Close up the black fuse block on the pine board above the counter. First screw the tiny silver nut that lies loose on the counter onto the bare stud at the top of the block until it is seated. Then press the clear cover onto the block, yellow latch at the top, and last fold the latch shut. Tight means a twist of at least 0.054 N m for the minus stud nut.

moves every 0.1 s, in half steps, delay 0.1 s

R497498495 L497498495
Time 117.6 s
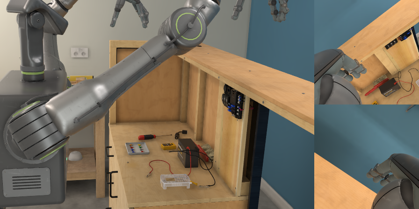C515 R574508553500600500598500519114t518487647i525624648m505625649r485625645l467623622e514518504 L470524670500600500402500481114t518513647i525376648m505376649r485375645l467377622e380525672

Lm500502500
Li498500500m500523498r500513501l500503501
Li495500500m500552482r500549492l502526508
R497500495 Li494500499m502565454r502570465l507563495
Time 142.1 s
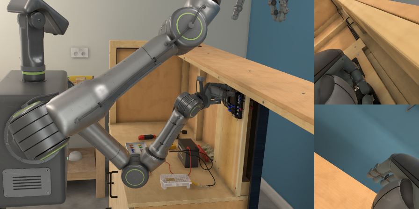C515 R574508553500600500598500519114t518487647i525624648m505625649r485625645l467623622e513518504 L577582625598500519519509402000t521457629i523436630m508447577r488449569l474451562e482656592

hold
L500498498
hold
hold
L501498496530500505500
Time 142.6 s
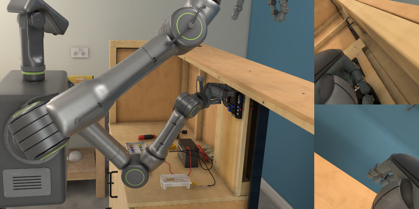C515 R574508552500600500598500519114t518487647i525624648m505625649r485625645l467623622e513518504 L577582625598500519519509402000t522457629i523436630m508447577r488449569l474451562e482656592

L501496496561500510500
L501498496588500517500
L500498498598500519500
L500498498600500519500
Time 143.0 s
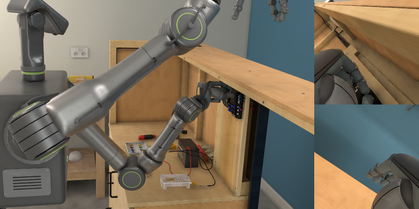C515 R574508552500600500598500519114t518487647i525624648m505625649r485625645l467623622e513518504 L577582625598501519517539410000t522457628i523436630m508447577r488449569l474451562e476661595

L499498496603502517500
L497498495603502517500
L497500495597502516500
L496500497571500512500
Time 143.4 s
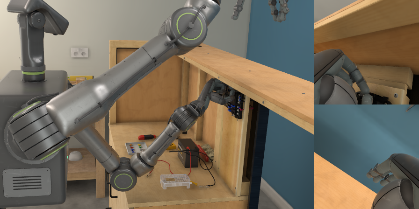C515 R574508552500600500598500519114t518487647i525624648m505625649r485625645l467623622e513518504 L578581624598501519510583445000t521456628i523437629m508447577r488449569l474451562e467665607

hold
hold
hold
L497496495502502500500
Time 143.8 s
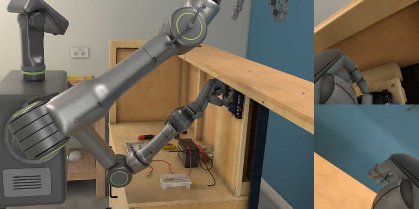C515 R574508553500600500598500519114t518487647i525624648m505625649r485625645l467623622e513518504 L577582624598500519507594466000t521456628i523437629m508447577r488449569l474451562e464665612

hold
hold
hold
hold
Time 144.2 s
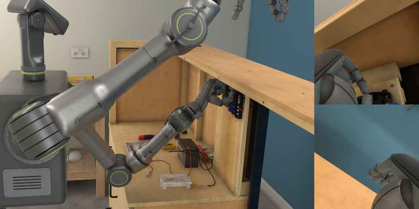C515 R574508553500600500598500519114t518487647i525624648m505625649r485625645l467623622e513518504 L577582624598500519506594466000t521456628i523437629m508447577r488449569l474451562e464665613

L495496495
L493496495
hold
L492498497
hold
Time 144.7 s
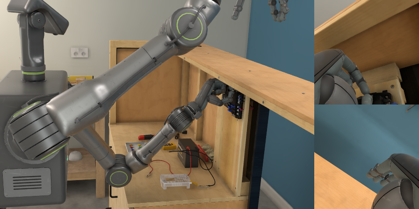C515 R574508553500600500598500519114t518487647i525624648m505625649r485625645l467623622e513518504 L577582624598500519506594466000t521456628i523437629m508447577r488449569l474451562e464665612

L496498497
hold
hold
L496496497488500498500
L497496495474500496500
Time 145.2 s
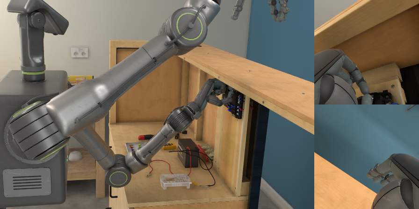C515 R574508553500600500598500519114t518487647i525624648m505625649r485625645l467623622e513518504 L576582624598500519506594466000t521456628i523437629m508447577r488449569l474451562e464665613

L495494495445500489500
L497494493419500484500
L497492493396498478500
L497494493382498478500
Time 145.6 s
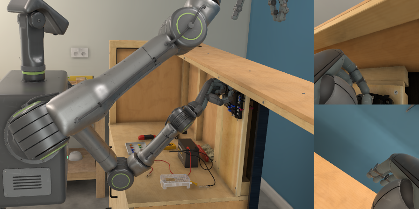C515 R574508553500600500598500519114t518487647i525624648m505625649r485625645l467623622e513518504 L576582624598500518512574433000t521456628i523437629m508447577r488449569l474451562e469665602

L497494493384498478500t500495497i500502500
L497496495398498481500
L497498495431498488500
L496498497463498494500
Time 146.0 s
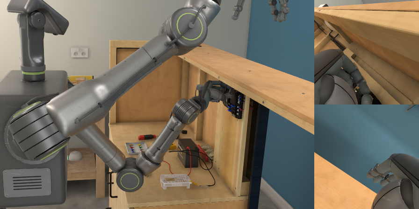C515 R574508552500600500598500519114t518487647i525624648m505625649r485625645l467623622e513518504 L576581624598499518518524405000t520456628i523437629m508447577r488449569l474451562e479658592

hold
Lt501496497
Lt501497498i500501500m500500501r500501501l501501501
Lm500500502r500501502l501501502
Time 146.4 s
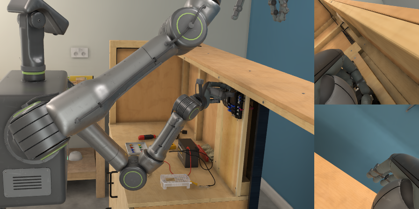C515 R574508553500600500598500519114t518487647i525624648m505625649r485625645l467623622e513518504 L576581624598500519519517403000t520456628i523437629m508447577r488449569l474451562e480657591

Lm500501503
Lr500501502l500500502
L489496496
L469496493
